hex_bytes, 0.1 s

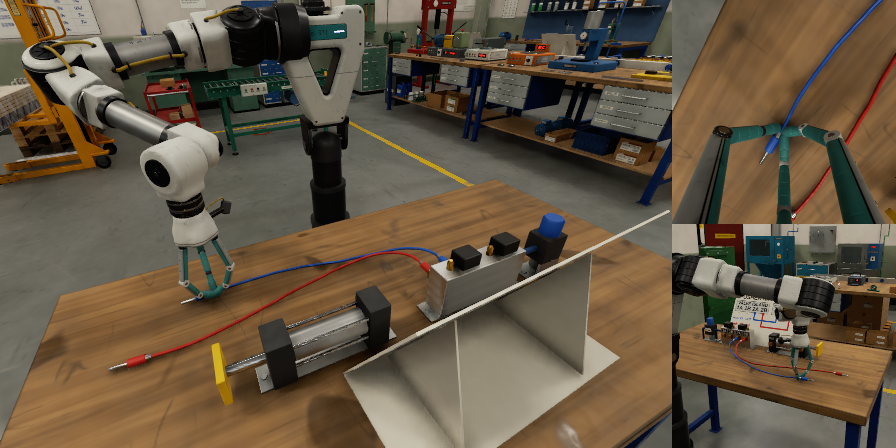R -281 485 513, 0 100 1, 49 1 -87, 1, tips 0 -12 198, 1 2 198, -5 4 196. Base. Camera 496, -2 53 85, 100 4 0

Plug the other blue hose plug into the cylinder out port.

8178097A98018017E0BE3800800800800800800800800800800800800
